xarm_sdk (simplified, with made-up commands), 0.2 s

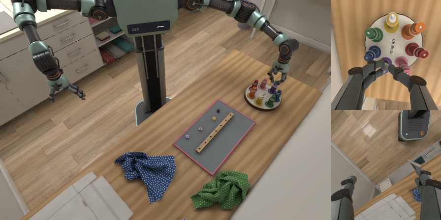R 415 -455 272, 0 0 -100, 0 100 0, 126, tips 0 -75 146, 12 74 147, -12 74 147. L 380 705 137, 6 4 -100, -81 -59 -8, 7, tips 0 13 145, 12 -11 147, -12 -11 147. Base. Camera 1172 -56 1056, -60 7 -80, 16 99 -3
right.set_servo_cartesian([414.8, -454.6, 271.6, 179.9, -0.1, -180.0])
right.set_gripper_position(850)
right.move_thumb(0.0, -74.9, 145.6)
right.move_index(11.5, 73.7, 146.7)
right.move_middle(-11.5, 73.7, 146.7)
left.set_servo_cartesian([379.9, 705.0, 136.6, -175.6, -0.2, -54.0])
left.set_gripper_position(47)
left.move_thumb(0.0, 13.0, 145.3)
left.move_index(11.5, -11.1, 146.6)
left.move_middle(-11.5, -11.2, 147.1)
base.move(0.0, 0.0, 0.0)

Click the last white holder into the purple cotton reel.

right.set_servo_cartesian([414.8, -454.5, 271.6, 180.0, -0.1, -180.0])
left.set_servo_cartesian([366.0, 730.9, 135.2, -175.5, 0.1, -54.0])
left.set_gripper_position(0)
left.move_thumb(0.0, 4.7, 142.1)
left.move_index(11.5, -4.3, 143.9)
left.move_middle(-11.5, -4.3, 144.5)
base.move(-0.1, 0.0, 0.0)
